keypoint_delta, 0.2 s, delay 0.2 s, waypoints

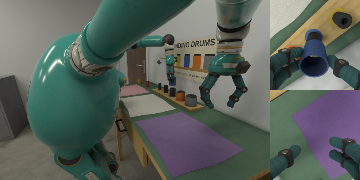R 259 160 367, -1 100 0, -100 -1 9, 44, tips 0 -31 145, 12 30 147, -12 30 147. L 232 169 798, 12 99 -7, 42 1 91, 35, tips 0 26 145, 12 -25 146, -12 -26 146. Base. Camera 1160, -1 28 96, 100 5 0

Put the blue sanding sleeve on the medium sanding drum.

R500500501496500500505500499t500500500i500500500m500500500 L500506496496499486508499512t500490497i500508498m500509498 B500500500
